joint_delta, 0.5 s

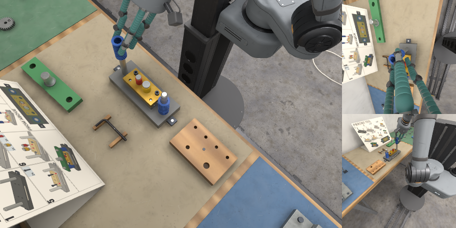R joints 22 119 19 94 8 51 -26, -120 -416 1038, -17 -46 -87, -65 72 -25, 37. Torso joints 717. Base. Camera 243 -643 1564, -24 31 -92, 71 70 5

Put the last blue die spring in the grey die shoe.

R494506542585608363451464 T499 B500500500
